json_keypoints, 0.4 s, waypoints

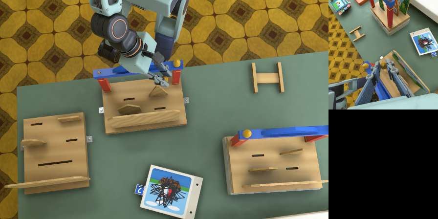R 324 251 264, -7 46 -88, 99 15 0, 21. Camera 634 395 1194, -23 -10 -97, -42 91 0
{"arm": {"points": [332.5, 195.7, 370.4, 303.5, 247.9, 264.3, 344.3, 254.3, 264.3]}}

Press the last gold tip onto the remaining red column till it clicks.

{"arm": {"points": [371.3, 45.8, 406.1, 352.0, 99.2, 299.9, 371.8, 102.3, 299.7]}}
